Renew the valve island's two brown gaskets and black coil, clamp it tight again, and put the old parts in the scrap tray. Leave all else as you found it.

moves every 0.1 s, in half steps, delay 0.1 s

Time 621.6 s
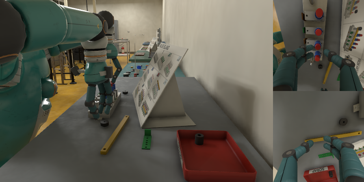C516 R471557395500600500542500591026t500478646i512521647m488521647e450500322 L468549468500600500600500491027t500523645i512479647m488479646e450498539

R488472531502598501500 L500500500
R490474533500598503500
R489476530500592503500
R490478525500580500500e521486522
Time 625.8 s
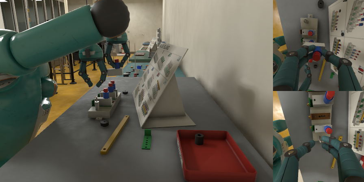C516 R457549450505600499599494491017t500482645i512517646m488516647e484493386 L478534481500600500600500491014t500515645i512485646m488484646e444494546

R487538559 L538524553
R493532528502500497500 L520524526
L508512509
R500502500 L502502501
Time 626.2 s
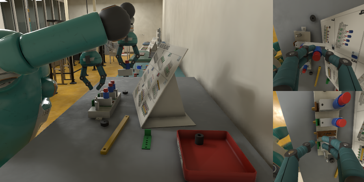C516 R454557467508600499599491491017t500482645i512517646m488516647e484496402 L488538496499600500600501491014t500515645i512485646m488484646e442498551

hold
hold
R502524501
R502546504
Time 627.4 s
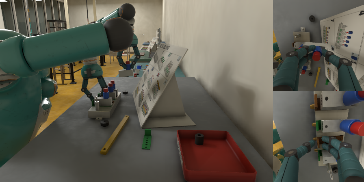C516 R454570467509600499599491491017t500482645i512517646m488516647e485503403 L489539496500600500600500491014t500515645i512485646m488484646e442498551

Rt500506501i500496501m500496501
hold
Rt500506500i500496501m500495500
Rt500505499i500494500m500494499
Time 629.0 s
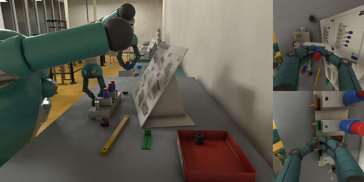C516 R454569467509600499599491491001t500490646i512508647m488508647e485503403 L489539496500600500600500491014t500515645i512485646m488484646e442498551

R506480499
R507478501
R506472499
R503466500e497474495
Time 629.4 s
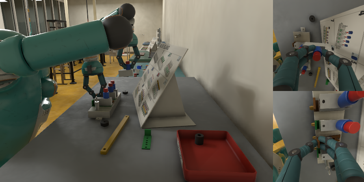C516 R455566467509600499599491492001t500490646i512508647m488508647e485501402 L489539496500600500600500491014t500515645i512485646m488484646e442498551

R501456498t500502500i500501500m500501500e492470494 Le496494502
R498448499e493470492
R498446499t500504499e490468497
R500452500t500505498i500498499m500500499
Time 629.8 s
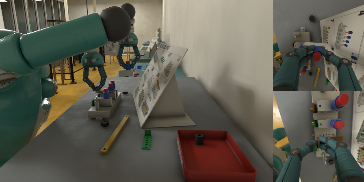C516 R455558467509600499599491491002t500490646i512509647m488508647e484496401 L489539496500600500600500491014t500515645i512485646m488484646e442497551

R500472500t500505498i500496499m500498499
R500490500t500505497i500494498m500496498
hold
hold
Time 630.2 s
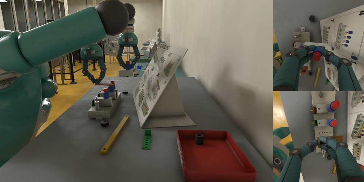C516 R455550467509600499599491491001t500491646i512509647m488510647e483492400 L489539496500600500600500491014t500515645i512485646m488484646e442498551

R505486494t500499500i500499499m500498500
R511474483500504500500i500498499m500496500
R527478455500506500500t500500501i500497499
R545490426500508500500t500502501i500496499m500495500
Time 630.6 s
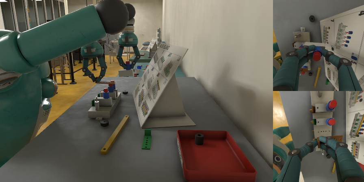C516 R457547466509600499599491490002t500489646i512509647m488509647e482491398 L489539496500600500600500491014t500515645i512485646m488484646e442498551

R559502406499510502500t500504500i500496499m500496499
R566508397499512502500t500506499i500496499
R569512394500512500500
R569514394500510500500e473516377
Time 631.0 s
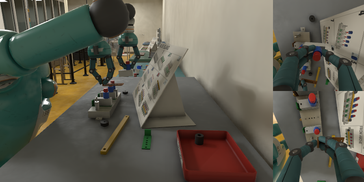C516 R468547447508600499598492483001t500489647i512508647m488507648e483493376 L489539496500600500600500491014t500515645i512485646m488484646e442498551

R573514395498510499500
R578514398498510499500
R581514404500512500500
R584514406500512500500
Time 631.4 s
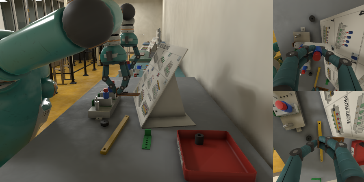C516 R484550424508600498597492475001t500490647i512509647m488508648e476498351 L489539496500600500600500491014t500515645i512485646m488484646e442498551

R588514411498510499500
R592514415498510499500
R597514419498512499500e481506475
R600514421498512499500e490502487
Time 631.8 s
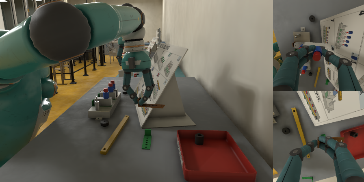C516 R503553404507600498594492467001t500490647i512509647m488508648e468502338 L489539496500600500600500491014t500515645i512485646m488484646e442498551

R601514424500510497500
R601518427500510497500
R597522431498510499500
R592526438498510499500
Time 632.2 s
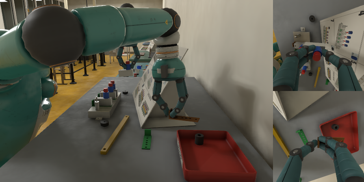C516 R522556389507600497592492461001t500490647i512509647m488508648e467503336 L489539496500600500600500491014t500515645i512485646m488484646e442498551

R570530453500510497500
R544530471
R520518488498502499500
R506506499500502500500
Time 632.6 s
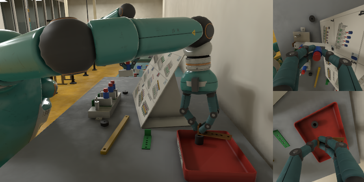C516 R540562376507600496588492454001t500490647i512509647m488508648e471508340 L489539496500600500600500491014t500515645i512485646m488484646e442498551

R500500503
hold
R499504502
R499526502
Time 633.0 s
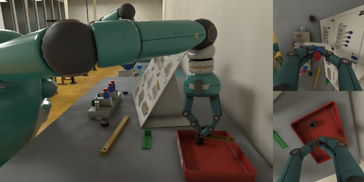C516 R540563375507600496588492453001t500490647i512509647m488508648e472508340 L489539496500600500600500491014t500515645i512485646m488484646e442498551

R502548501
R502556501
R500548500
R500528500
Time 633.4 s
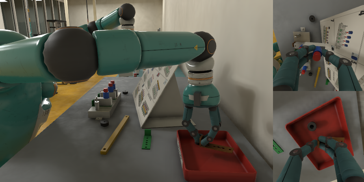C516 R540572375507600496588492453001t500490647i512509647m488508648e472511340 L489539496500600500600500491014t500515645i512485646m488484646e442498551

R500510500
hold
hold
Rt500501498i500500499m500500499
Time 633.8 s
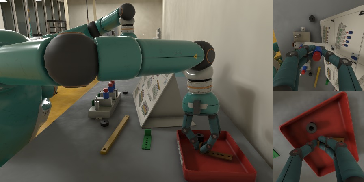C516 R540575376507600496588492454001t500490647i512509647m488508648e472513340 L489539496500600500600500491014t500515645i512485646m488484646e442498551

Rt500500499i500499500m500500499
Rt500499500i500501500m500501500
Rt500498500i500502500m500502500
Rt500497501i500503500m500503501
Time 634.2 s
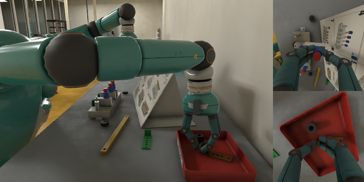C516 R540575375507600496588492453003t500489647i512509647m488509647e472513340 L489539496500600500600500491014t500515645i512485646m488484646e442498551

Rt500496500i500504500m500504500
Rt500492500i500508500m500509500
Rt500494498i500506499m500507499
Lt500489496m500510496
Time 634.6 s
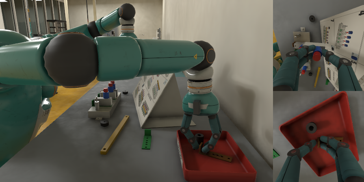C516 R540575375507600496588492453012t500485647i512514647m488513647e472513340 L489539496500600500600500491014t500515645i512485646m488484646e442498551

Rt500499499
R500494500
R500468500e497482500
R499444502501504498500e497474500
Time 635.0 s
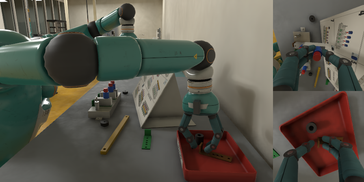C516 R540575375507600496588492453020t500481645i512518646m488518647e472513340 L489539496500600500600500491014t500516645i512485646m488485646e442498551

R492448507506516499500e495476496
R480464512509530502500
R459478529513550503500
R436488549519568505500
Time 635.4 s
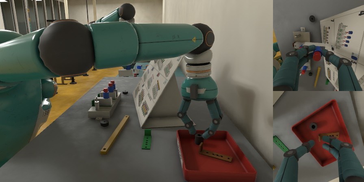C516 R538565377507600499582493443020t500481646i512518646m488518647e471508339 L489539496500600500600500491014t500516645i512485646m488485646e442498551

R419492561521580509500
R411494568523586513500
R411498568522586515500
R419500561520578516500
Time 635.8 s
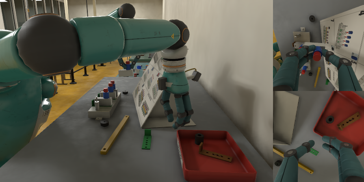C516 R522563390505599510538507408020t500481646i512518646m488518647e465506333 L489539496500600500600500491014t500516645i512485646m488485646e442498551

R434500548517560514500e481488485
R454500533511542511500
R476500517505522507500
hold
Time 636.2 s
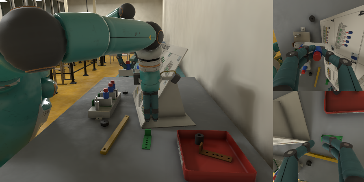C516 R508563401503598520492520402020t500481646i512518646m488518647e461504330 L489539496500600500600500491014t500516645i512485646m488485646e442498551

R500500500502500501500
hold
hold
R500514497
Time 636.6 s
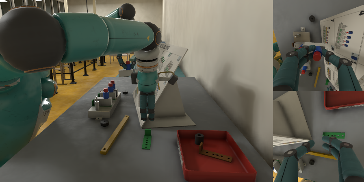C516 R507563401502598521488521403020t500481646i512518646m488518647e461504329 L489539496500600500600500491014t500516645i512485646m488485646e442498551

R498528493
R497536490
R496536492
R497532495
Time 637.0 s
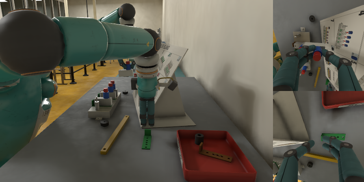C516 R506567401502598521488521403020t500481646i512518646m488518647e460505329 L489539496500600500600500491014t500516645i512485646m488485646e442498551

R498530496
R500526500
R500522500
R500514500
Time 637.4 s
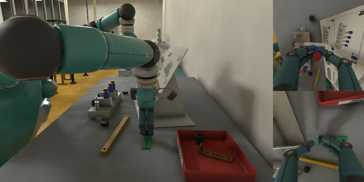C516 R506574399502598521488521403020t500481646i512518646m488518647e460507328 L489539496500600500600500491014t500516645i512485646m488485646e442498551

hold
hold
hold
Rt500505501i500496501m500496501
hold
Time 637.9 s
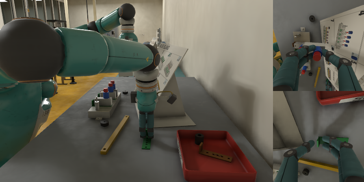C516 R506576400502598521488521403020t500481646i512518646m488518647e461508328 L489539496500600500600500491014t500516645i512485646m488485646e442498551

Rt500506501i500496501m500496501
Rt500507499i500495500m500496500
Ri500494499m500494499
Ri500494499m500494499
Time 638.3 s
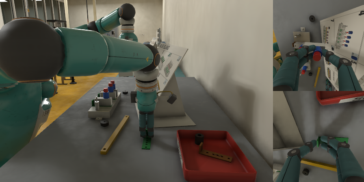C516 R506576399502598521488521403007t500488646i512513647m488513648e461508328 L489539496500600500600500491014t500516645i512485646m488485646e442498551

hold
Rt500502500i500496500m500496499
Rt500503499i500494499m500494498
Rt500505498i500493498m500493497
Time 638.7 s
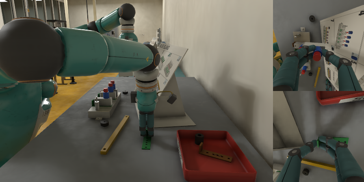C516 R506576399502598521488521403003t500489646i512509647m488510647e461508328 L489539496500600500600500491014t500516645i512485646m488485646e442498551

Rt500506498i500493497m500492497
Rt500508497i500494497m500492497
R500496500t500509496i500496497
R500476500
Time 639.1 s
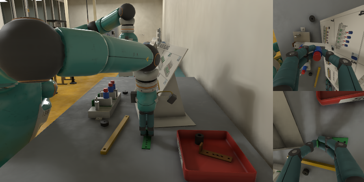C516 R506576399502598521488521403001t500489646i512507647m488508647e461508328 L489539496500600500600500491014t500516645i512485646m488485646e442498551

R500452500
R500426500498494499500
R499404502497488498500
R501384506498484496500e501466511
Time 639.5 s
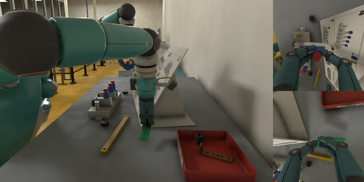C516 R506564399502598520491520402001t500491645i512509647m488508647e460505328 L489539496500600500600500491014t500516645i512485646m488485646e442498551

R501374508498480496500e508464519
R502372514495478496500e518466529
R505372519495478496500
R507372526495478496500
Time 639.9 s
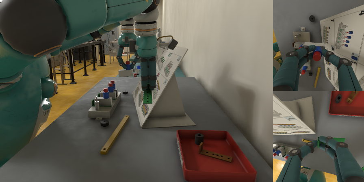C516 R507536402503598518506518402000t500491645i512509647m488508647e461498332 L489539496500600500600500491014t500516645i512485646m488485646e442498551

R510376536495476496500
R514382547495474496500
R519388560495474496500e528434591
R523400577495474496500e510416600
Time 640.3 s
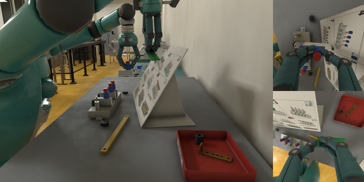C516 R510510410502599516525515404000t500491645i512509647m488508647e470490346 L489539496500600500600500491014t500516645i512485646m488485646e442498551

R529414592497474495500e507418617
R535440607497476495500e513446632
R538462614497478495500e513468642
R533482613497480495500
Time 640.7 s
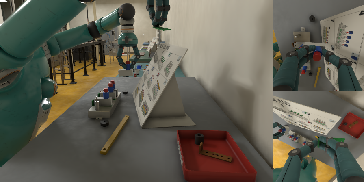C516 R517493431502599513543511410000t500491645i512509647m488508647e473474371 L489539496500600500600500491014t500516645i512485646m488485646e442498551

R525492604497482495500
R516496586498484496500
R503498558500488497500
R494500536498492499500
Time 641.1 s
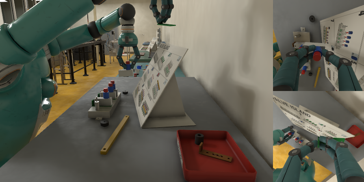C516 R521491452503599511555508417000t500491645i512509647m488508647e472472401 L489539496500600500600500491014t500516645i512485646m488485646e442498551

R492498529498492499500
R491498531500492497500
R491496534500492497500
R490500533497492500500
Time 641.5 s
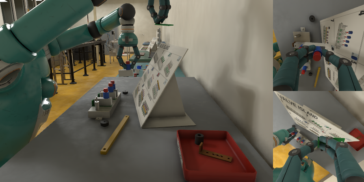C516 R519490458503599511560507420000t500491645i512509647m488508647e469472410 L489539496500600500600500491014t500516645i512485646m488485646e442498551

R490500533497492500500e466500570
R479494530500490497500e478484521
R466488524499488494500e494472469
R456496517498488499500e501474457
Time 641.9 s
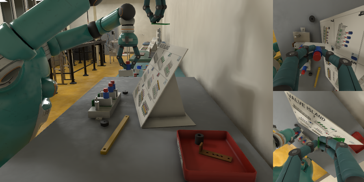C516 R516489465504599509566505425000t500491645i512509647m488508647e464470420 L489539497500600500600500491014t500516645i512485646m488485646e442498551

R452494518498488499500e498476468
R455496521498488499500e496482479
R438494517498486499500e494476465
R413492508498484499500e492470445
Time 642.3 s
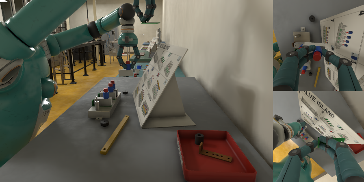C516 R505488470504600508573503431000t500491645i512509647m488508647e463466413 L489539496500600500600500491014t500516645i512485646m488485646e442498551

R393496497497482500500e490468439
R381510493497480500500e488472437
R379530492496476499500
R389558492496472499500e515506456
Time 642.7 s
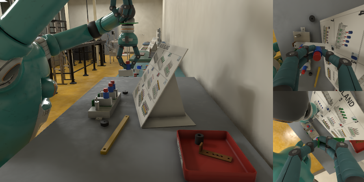C516 R482490469504600507582500442000t500491645i512509647m488508647e461459400 L489539496500600500600500491014t500516645i512485646m488485646e442498551

R404580493496472499500e525520469
R424602493494474501500e526524480
R440616496494474501500e539542493
R456622498496474499500e546554503
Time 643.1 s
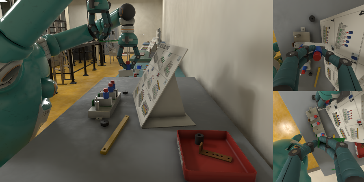C516 R462508468505600503592497460000t500491645i512509647m488508647e464461393 L489539496500600500600500491014t500516645i512485646m488485646e442498551

R468626498496474502500e541552509
R477628500496476502500
R483628499497478500500
R488620499497480500500
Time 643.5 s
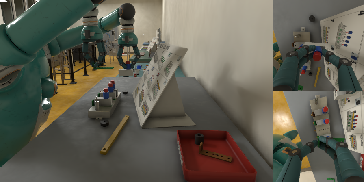C516 R456533468504600501597496476000t500491645i512509647m488508647e473472395 L489539496500600500600500491014t500516645i512485646m488485646e442497551

R494608501497482500500
R497588500497486500500e518538519
R499564502498490499500e512526514
R499532502e506512505
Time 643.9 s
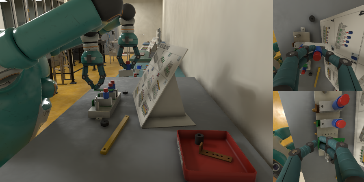C516 R454556467504600499599496490000t500491645i512509647m488508647e479483400 L489539496500600500600500491014t500516645i512485646m488485646e442498551

hold
R501500498
hold
R500500500
hold
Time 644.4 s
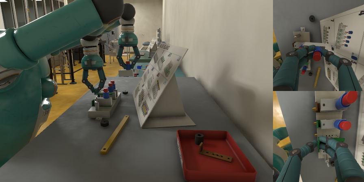C516 R454560467504600499600496492000t500491645i512509647m488508647e479484401 L489539496500600500600500491014t500516645i512485646m488485646e442498551

R500512500500492503500
R502530501499482507500 Lt500488495i500509497m500509497
R503532500499484507500
R501522498
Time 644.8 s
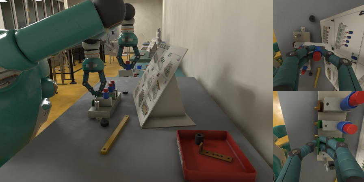C516 R454564467501600499600499500000t500491645i512509647m488508647e481487401 L489539496500600500600500491014t500516645i512485646m488485646e442498551

R498514499500498500500
R499514502
R500514500
R500512500
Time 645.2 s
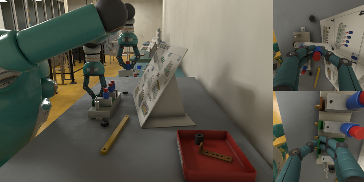C516 R454568467500600499600500501000t500491645i512509647m488508647e482490401 L489539496500600500600500491014t500515645i512485646m488484646e442498551

R500508500
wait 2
Rt500500501i500499500m500501500
Rt500500501m500501500
Rt500500499i500501500
Rt500499499i500501500m500501500
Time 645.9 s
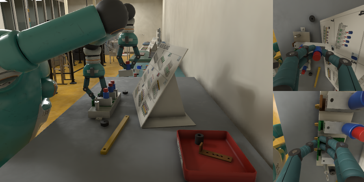C516 R454569467500600499600500501003t500490646i512511647m488509647e482491402 L489539496500600500600500491014t500515645i512485646m488484646e442498551

Rt500497499i500503500m500502500
Rt500496500i500504500m500504500
Rt500494500i500506500m500507500
Ri500504499
hold
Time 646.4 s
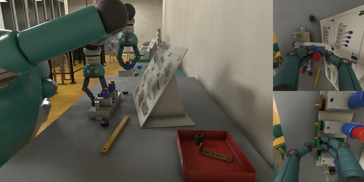C516 R454569467500600499600500501013t500485645i512515647m488514647e482491402 L489539496500600500600500491014t500515645i512485646m488484646e442498551

Ri500501500
Rt500499500
R500482500m500501499 L495482493
R500458500 L490456484
R495448493500502500500 L471454456
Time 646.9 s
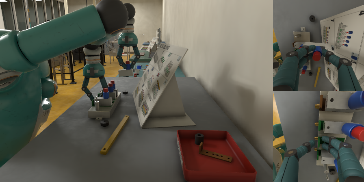C516 R454568467500600499600500501017t500483645i512517647m488516647e482490401 L488538496500600500600500491014t500515645i512485646m488484646e442497551

R490454484500504500500 L447472425
R476458466500506500500e488464470 L435502408500500500500e516482467
R462458445500508500500 L430530404e520490465
R452456432500508500500 L440564417e525514471
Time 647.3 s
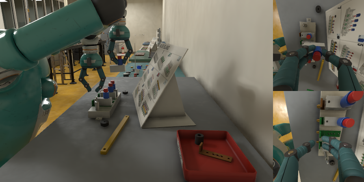C516 R451558464501600499600499498017t500482645i512517647m488517646e480484397 L479532482500600500600500491014t500515645i512485646m488484646e445492545

R450458428500508500500 L456592440e526534480
R457468438499508502500m500500501 L476592466e521542489
R467478454499506502500 L488572486e514534498
R480488474 L497542495497500500500
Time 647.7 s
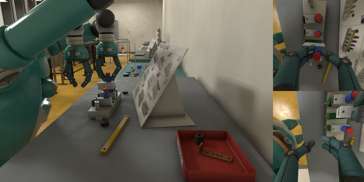C516 R441549449501600500600499492017t500482645i512517647m488517646e476476385 L469549468500600501600500491014t500515645i512485646m488484646e450498540

R492494491 L498516499
hold
hold
hold
